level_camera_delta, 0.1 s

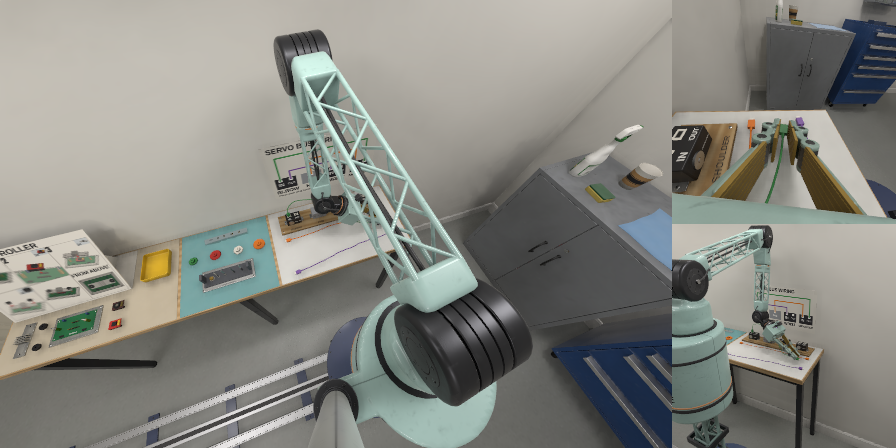R 222 914 605, 82 56 10, 12 1 -99, 15. Base. Head -17 58. Camera 968, 0 85 53, 100 0 0

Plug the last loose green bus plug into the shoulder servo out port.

R497483500500501499485 B500500500
